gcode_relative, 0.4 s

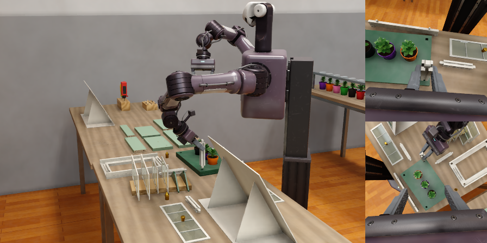R 334 -95 393, -3 33 -94, 100 10 0, 74. L 311 56 134, -58 -41 -71, -58 81 0, 19. Base. Camera -29 1832 732, 22 -94 -26, -97 -23 -1

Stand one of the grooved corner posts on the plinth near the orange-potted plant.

T2 G91 G1 X0.7 Y1.3 Z-1.0 A0.0 B0.0 C0.0 S0.0
